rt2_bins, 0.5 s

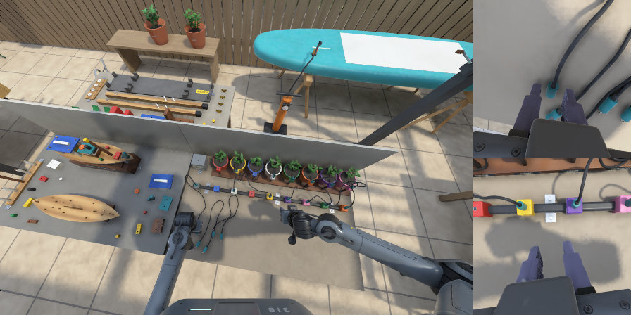R 297 -240 143, 34 0 -94, 0 -100 0, 30. L 208 216 35, -19 0 -98, 0 -100 0, 30. Base. Head 0 66. Camera 220 0 955, 41 0 -91, 0 -100 0

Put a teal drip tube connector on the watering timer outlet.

0 128 128 128 128 128 128 174 127 128 119 128 128 130 174 128 128 128 128 128
